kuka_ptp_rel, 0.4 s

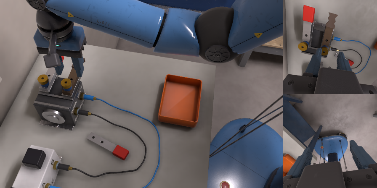R joints -19 21 92 0 -114 19, 528 -63 195, 0 0 -100, 0 -100 0, 94. L joints 25 32 72 0 -104 -85, 570 441 175, -1 -1 -100, -87 -50 1, 40. Torso joints 845. Base. Camera 173 690 721, 33 -45 -83, -79 -61 2

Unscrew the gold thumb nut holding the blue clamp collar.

R: PTP_REL {A1 0.01, A2 -0.09, A3 0.19, A4 0.00, A5 -0.07, A6 -0.01}
L: PTP_REL {A1 0.13, A2 4.27, A3 -7.31, A4 0.16, A5 2.98, A6 -3.38}
